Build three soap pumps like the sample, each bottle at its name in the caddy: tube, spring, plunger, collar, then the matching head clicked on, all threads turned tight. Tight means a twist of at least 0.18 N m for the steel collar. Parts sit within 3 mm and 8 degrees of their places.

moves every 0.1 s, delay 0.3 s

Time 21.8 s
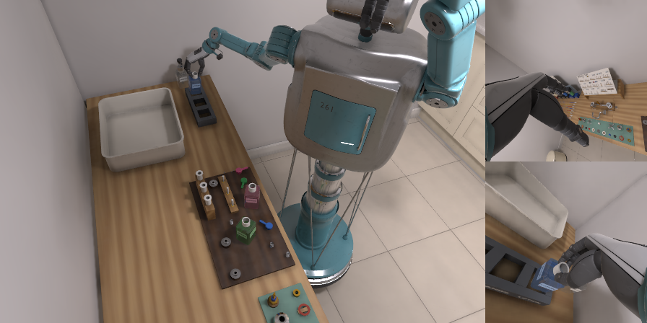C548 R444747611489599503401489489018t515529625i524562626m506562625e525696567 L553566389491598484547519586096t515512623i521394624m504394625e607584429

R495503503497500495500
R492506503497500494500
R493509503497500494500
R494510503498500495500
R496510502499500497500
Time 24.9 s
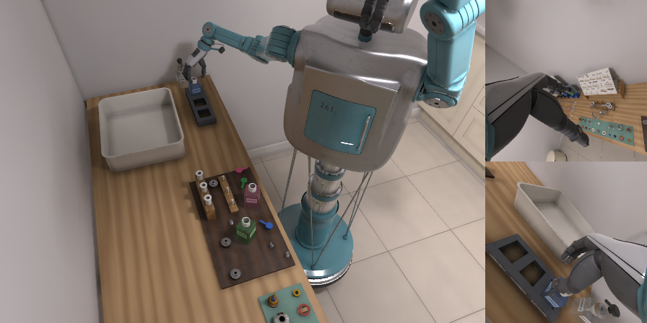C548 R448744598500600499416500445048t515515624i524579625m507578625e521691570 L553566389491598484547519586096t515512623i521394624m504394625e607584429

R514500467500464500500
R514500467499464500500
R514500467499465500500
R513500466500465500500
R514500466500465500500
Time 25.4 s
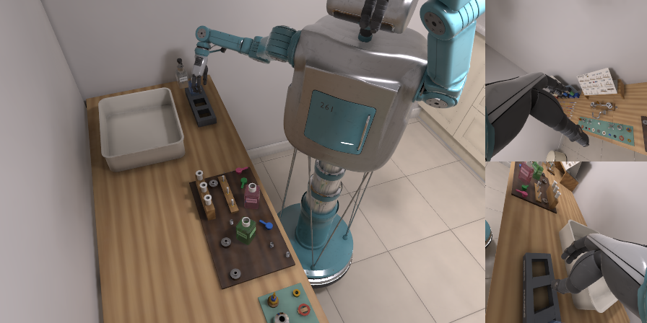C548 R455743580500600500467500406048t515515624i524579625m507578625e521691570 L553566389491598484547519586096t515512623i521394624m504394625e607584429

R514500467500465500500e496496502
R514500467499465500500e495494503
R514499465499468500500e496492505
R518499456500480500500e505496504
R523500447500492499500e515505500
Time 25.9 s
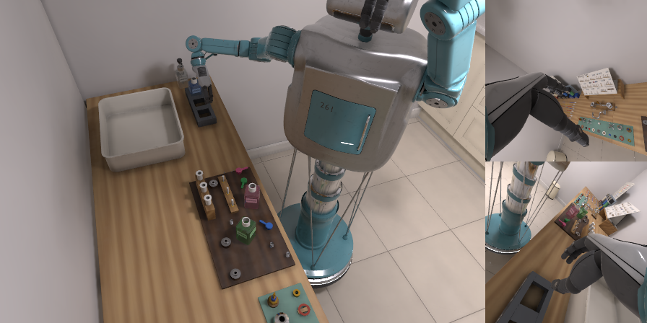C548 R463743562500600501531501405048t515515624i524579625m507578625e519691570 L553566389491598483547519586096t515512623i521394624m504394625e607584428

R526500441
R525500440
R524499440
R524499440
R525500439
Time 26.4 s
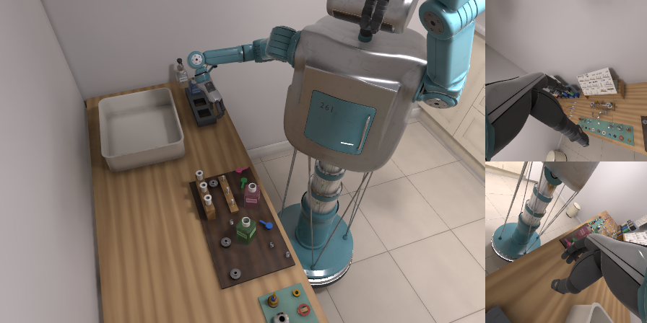C548 R474743535500600501555501416048t515515624i524579625m507578625e523692570 L554566389491598484547519586096t515512623i521394624m504394625e607584429

R525500439
R525499439
R524499440e493522476
R524499440e491524472
R524500439499501500500e488523468
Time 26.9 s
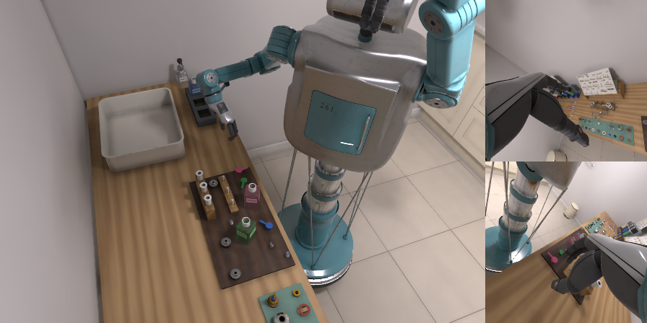C548 R487743503500600501555501416048t515515624i524579625m507578625e526700564 L553566389491598484547519586096t515512623i521394624m504394625e607584429

R524500439e487523464
R524499440e488522459
R524500441e491521456
R523502444e494519455
R518506455e499514463
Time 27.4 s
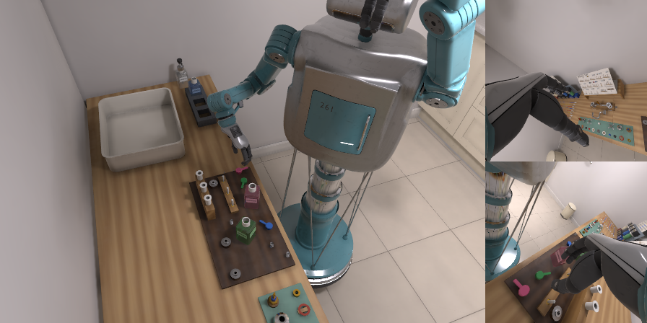C548 R499743471500600501554501416048t515515624i524579625m507578625e520712549 L553566389491598484547519586096t515512623i521394624m504394625e607584429

R512508469
R506506484
hold
hold
R500500500
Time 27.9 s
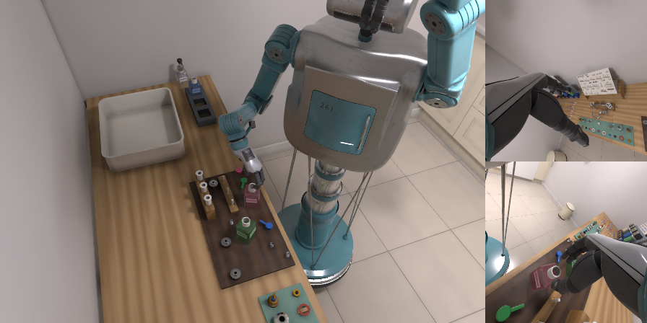C548 R509745447500600501554501416048t515515624i524579625m507578625e516720528 L553566389491598484547519586096t515512623i521394624m504394625e607584428

hold
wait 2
R500509500t500503500i500497500m500497500
R501517500t500505500i500495500m500495500
R501519500t500505500i500495500m500495500
R501516500t500505500i500495500m500495500
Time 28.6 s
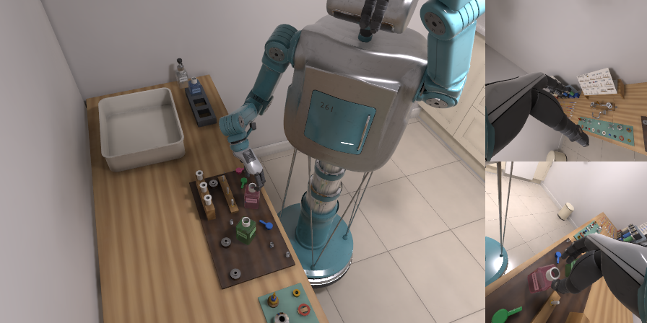C548 R509745447500600500554500416048t515515624i524579625m507578625e517721527 L553566389491598484547519586096t515512623i521394624m504394625e607584428

R501511500t500504500i500495500m500495500
R500507500t500504500i500495500m500495500
Rt500504500i500495500m500495500
R500501500t500504500i500495500m500495500
Rt500504500i500495500m500495500
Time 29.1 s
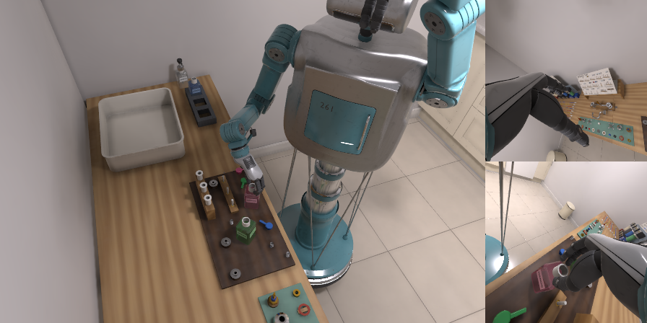C548 R509754447500600500554500416035t515521624i524572625m507571625e519721529 L553566389491598484547519586096t515512623i521394624m504394625e607584428

Rt500504500i500495500m500495500
Rt500505500i500495500m500495500
Rt500499500i500495500m500499500
Rt500499500i500497500
R500498501t500510498i499497499m499495498
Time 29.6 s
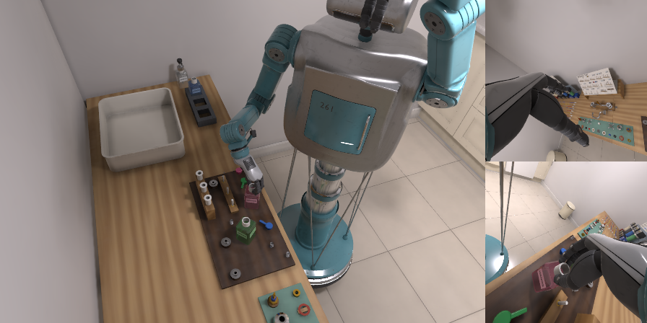C548 R509754447500600500554500416023t515526625i524564625m507564626e519721529 L553566389491598484547519586096t515512623i521394624m504394625e607584428

R498489504t501519495i498495498m499492497
R496480510e497498505
R489477525i499493498m500491497e497494518
R482480541t501516495i499491497e497488533
R477487552500500500500t501518495i499490497m500489496e500482543
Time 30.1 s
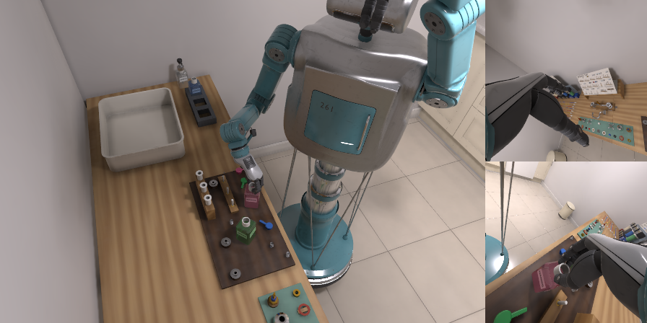C548 R509753447500600500554500416019t515528625i524561626m506563626e518720530 L553566389491598484547519586096t515512623i521394624m504394625e607584428

R475494557t501520494i498489496m499488495e506479546
R475497558t502521493e509477543
R475499558e512477538
R475500559m500489495
R475500559
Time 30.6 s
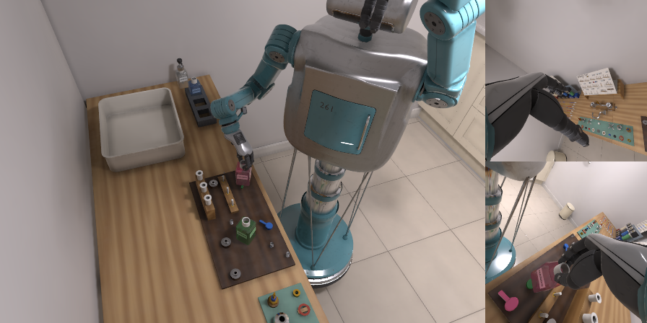C548 R500744469500600500554500416018t515528624i524561625m506562626e519713547 L553566389491598484547519586096t515512623i521394624m504394625e607584429

R474499558
R474500558
R475500559
R475500559
R475499558
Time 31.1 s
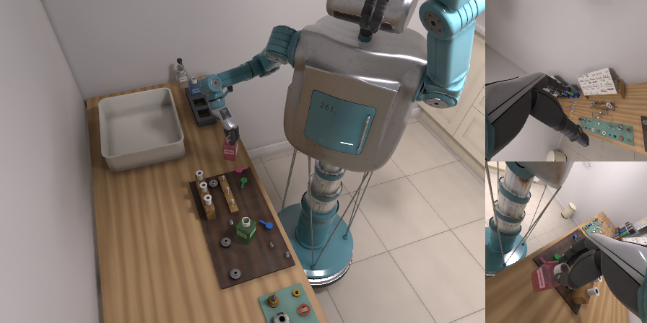C548 R487743501500600499554499416018t516529624i524561625m506562626e525701564 L553566389491598484547519586096t515512623i521394624m504394625e607584429

R475499557501502500500
R478500549501509500500
R483501540501517500500
R487501531501525500500
R489500526501532500500
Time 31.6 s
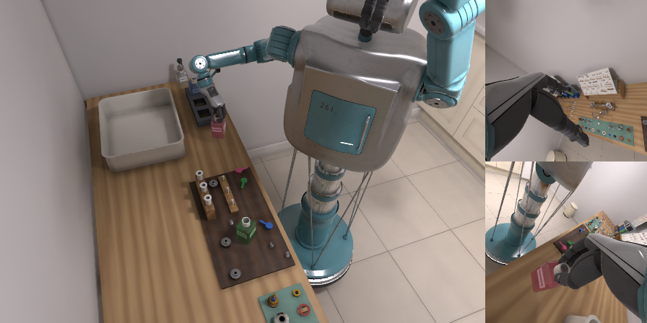C548 R474743532500600499553499415018t516528624i524561625m506562626e524691571 L553566389491598484547519586096t515512623i521394624m504394625e607584429

R490500523501534500500t500518495i498491497m500490496
R491500522501534501500t500515496i499493498m500492497
R491500522500534501500
R490499523500534500500
R490499523500534500500e517508493
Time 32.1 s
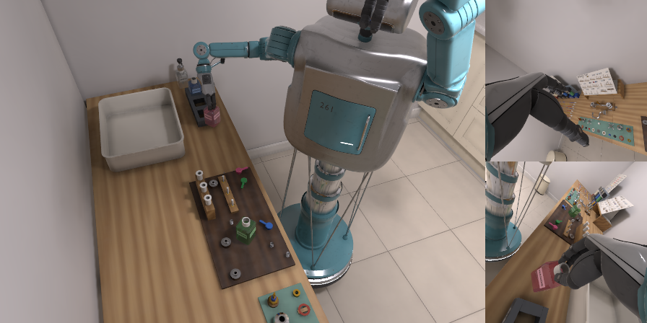C548 R467743549500600500508500400018t515528624i524561625m506562626e530691572 L553566389491598484547519586096t515512623i521394624m504394625e607584429

R490500522500534500500
R490500522501534500500t500517495m500491496
R490499523501534500500t500518495i498492497
R491499523500534501500t501520494i498491497m499489495
R491500523500534501500
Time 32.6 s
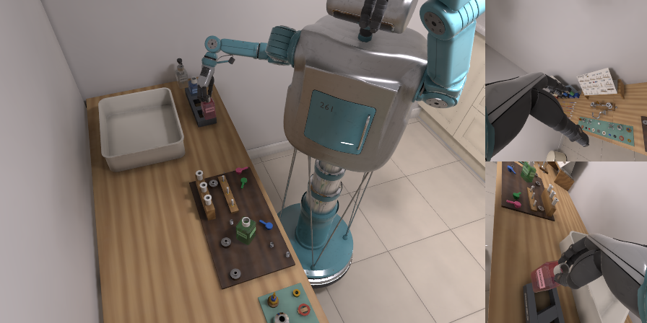C548 R461743563500600500442500419019t515528624i524561625m506562626e541695568 L553566389491598484547519586096t515512623i521394624m504394625e607584428

R490500522500534500500t502522493i498490497m499488495
R490500522500534500500t502520494i498491497m500490495
R490501522500534500500t502522493i498490497m500489495e501511490
R490501522501534500500e497513489
R490501523501535500500e493514489
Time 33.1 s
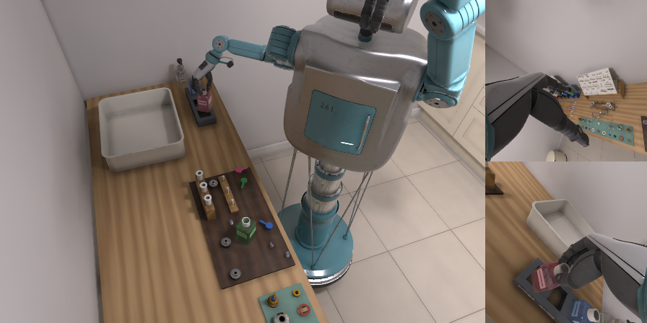C548 R457742574500600500407500463018t515528624i524561625m506562626e546697565 L553566389491598484547519586096t515512623i521394624m504394625e607584428

R490502522500535500500e489514488 Le499500502
R490505521500534500500e485515486
R492506518501531500500
R496505510501519500500
R498502503
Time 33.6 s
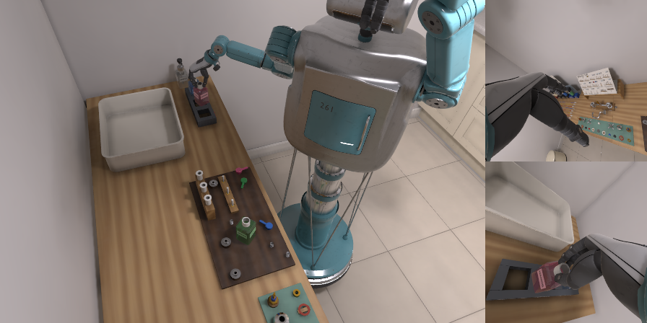C548 R452743586500600500403500526018t515528624i524561626m507562625e543704560 L553566389491598484547519586096t515512623i521394624m504394625e607584430

R500501501500501500500t502519495i498492497m499490496
R500500500t501515496i499493498m499492497
hold
hold
hold
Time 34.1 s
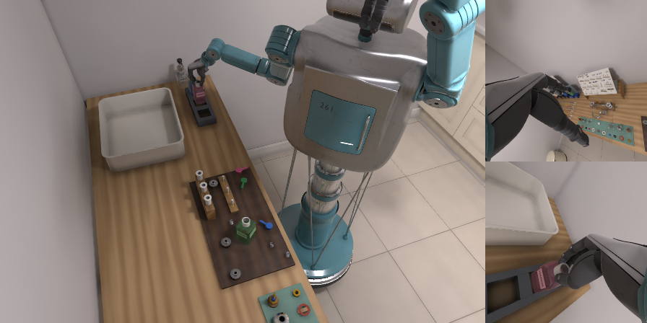C548 R449745592500600500415500553018t515528624i524561626m506562625e538708556 L553566389491598484547519586096t515512623i521394624m504394625e607584429

R501501498502498503500
R502502497503496506500
R504503497503497508500
R505503498503499507500
R504504499502500504500
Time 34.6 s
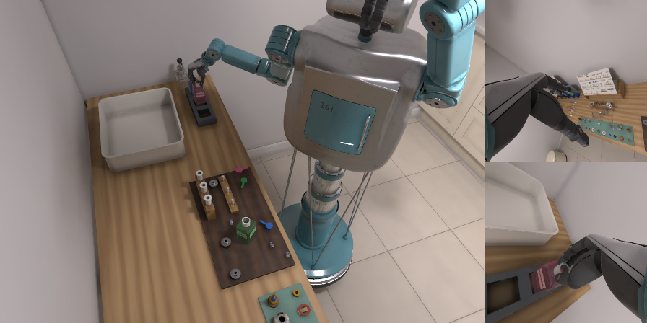C548 R449745591498600501414498552018t515528625i524561626m506562626e539708556 L553566389491598484547519586096t515512623i521394624m504394625e607584429

R501505499
R502503499
R504502498
R503501499500500499500
R499501500499500497500
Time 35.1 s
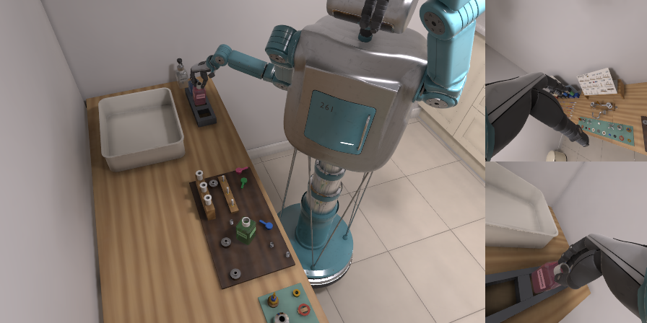C548 R451747590489599505414488549018t515528625i524561626m506562626e545710551 L553566389491598484547519586096t515512623i521394624m504394625e607584429

R495503503498500495500
R493506504497500493500
R493509503497500494500
R495512502497500495500t501516495i498492497m500491496
R497515501t502518495i498491497m500490496
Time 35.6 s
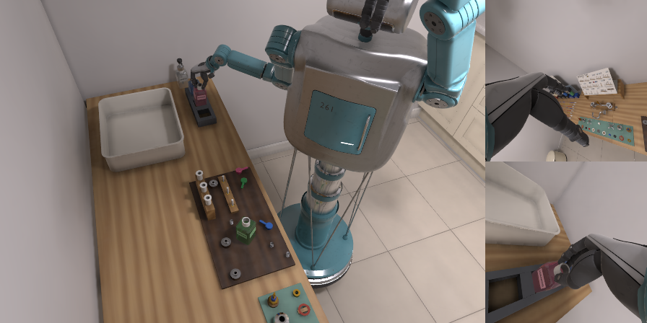C548 R451748590493600504413492549018t515528625i524561626m506562626e543710553 L553566389491598484547519586096t515512623i521394624m504394625e607584429

R497511501t502516495i498492497m500491496
R499507500t502516496m500492497
R500504500
hold
hold
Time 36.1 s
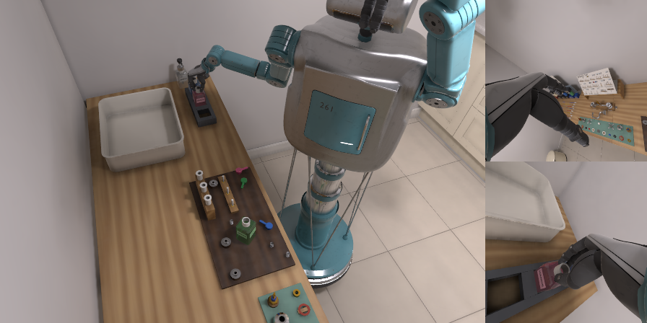C548 R449754591500600500413500549018t515528624i524560625m506562626e538709555 L553566389491598484547519586096t515512623i521394624m504394625e607584429

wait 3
R500501500500499500500t500508498i499496499m500496498
Rt500501500i500499500m500499500
Rt500499500i500501500m500501500
R500498500500501499500t500499500i500502500m500502500
R500485500t500498500i500502500m500503500
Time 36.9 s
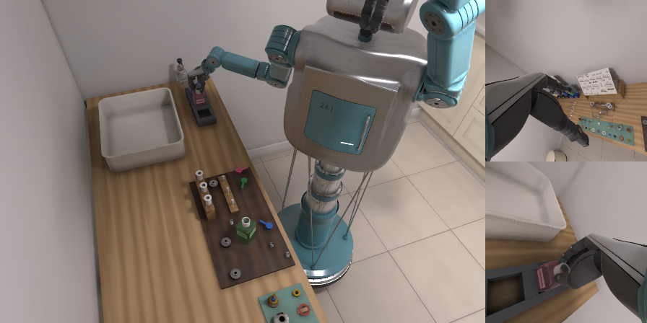C548 R448755591500600500413500549019t515527625i524561626m506562625e538709554 L553566389491598484547519586096t515512623i521394624m504394625e607584429

R501473498500498500500t500498500i500503500m500503500
R504474487500488501500t500493500i500510500m500509500
R508483475500477500500t500488500i500515500m500513500
R510491470500470500500t500491500
R510496469499467500500t500496500
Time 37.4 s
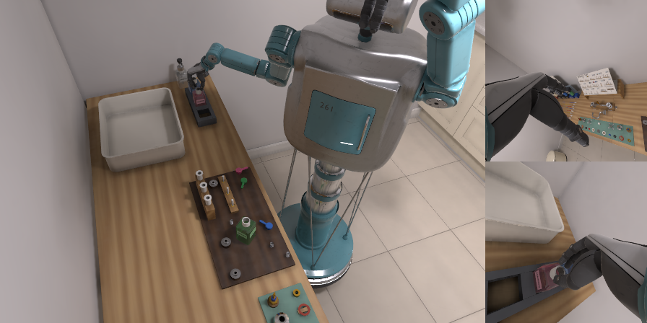C548 R449749591500600500413500548025t515525625i524564626m506565626e538708556 L553566389491598484547519586096t515512623i521394624m504394625e607584429

R510498469499465500500e510488510
R510499469499465500500
R510499469500465500500
R510500468500465500500
R509500469499465499500
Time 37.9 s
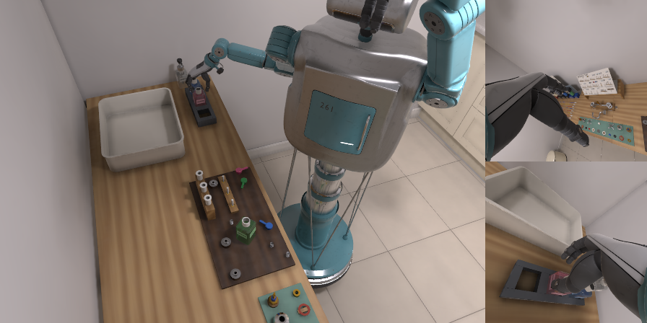C548 R453744576500600500400500498048t515515625i524578626m506578626e546702561 L553566389491598484547519586096t515512623i521394624m504394625e607584429

R509500469499465499500
R510500469500465500500
R510500469500465500500e486497505
R510500469499465500500e482498504
R509500469499465499500e480497505
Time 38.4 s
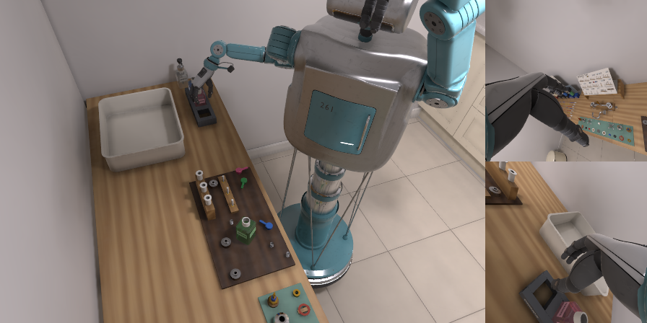C548 R458744559500600501421501438048t515515625i524578626m506578626e545696567 L553566389491598484547519586096t515512623i521394624m504394625e607584429

R509500470500466499500 Le500500501
R509500470500466500500
R510499470500466500500
R511499468500467500500
R512500463500473499500
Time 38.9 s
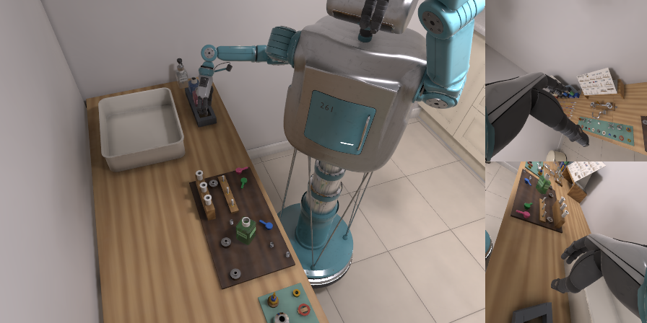C548 R463744543500600501475501403048t515515625i524578626m506578626e536694569 L553566389491598484547519586096t515512623i521394624m504394625e607584430

R514500456500481499500
R516499447500490500500
R518499441
R520499439
R520499439
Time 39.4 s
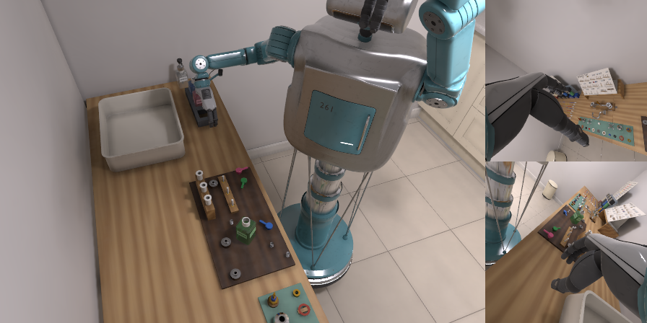C548 R469743523500600501527501404048t515515625i524578626m506578626e525694569 L553566389491598484547519586096t515512623i521394624m504394625e607584429

R519500439e487520478
R519500438
R519499438
R520499439
R520499439e483522459
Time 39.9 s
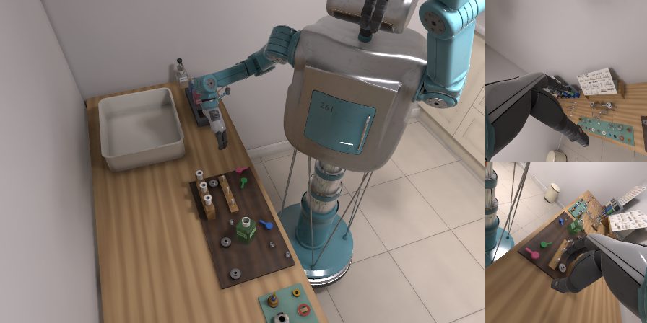C548 R479743491499600502530502405048t515515625i524578626m506578626e519702561 L553566389491598484547519586096t515512623i521394624m504394625e607584429

R519499439e486522453
R519499438e488520449
R519500438e491517446
R520500439e495515444
R520500439e499511444
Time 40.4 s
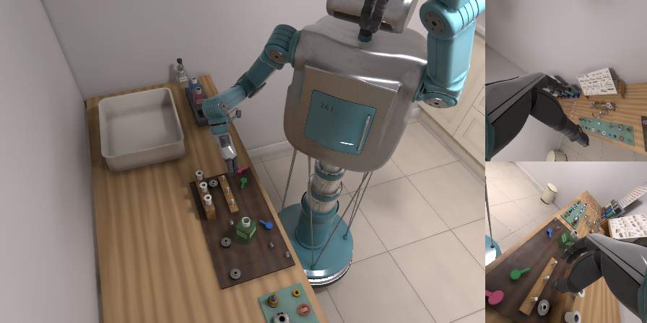C548 R490743455499600501530502405048t515515625i524578626m506578626e507715535 L553566389491598483547519586096t515512623i521394624m504394625e607584428

R519500440e503507445
R518502444e506503449
R515506455
R511508469
R505506484
